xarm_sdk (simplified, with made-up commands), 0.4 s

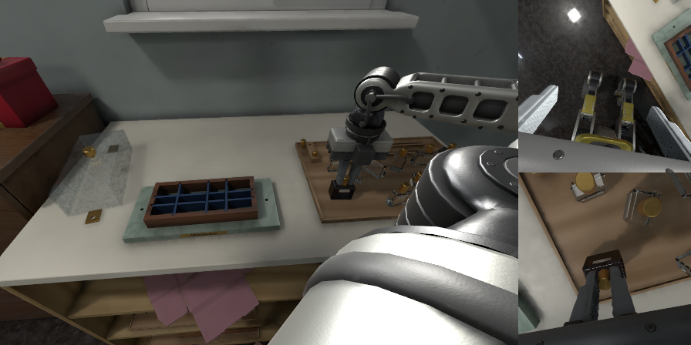R 218 -471 67, 0 0 -100, -73 -68 0, 15. L 360 99 379, 0 0 -100, 0 -100 0, 110. Base. Head -46 42. Camera 98 -60 427, 52 -53 -67, -72 -70 0
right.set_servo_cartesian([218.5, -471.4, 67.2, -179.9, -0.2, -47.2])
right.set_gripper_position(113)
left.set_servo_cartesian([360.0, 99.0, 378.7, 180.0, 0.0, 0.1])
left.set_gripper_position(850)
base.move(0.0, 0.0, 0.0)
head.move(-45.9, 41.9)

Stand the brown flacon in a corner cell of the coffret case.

right.set_servo_cartesian([241.1, -449.1, 110.7, -179.8, -0.2, -46.9])
right.set_gripper_position(0)
left.set_servo_cartesian([359.8, 99.0, 378.5, 180.0, 0.0, 0.1])
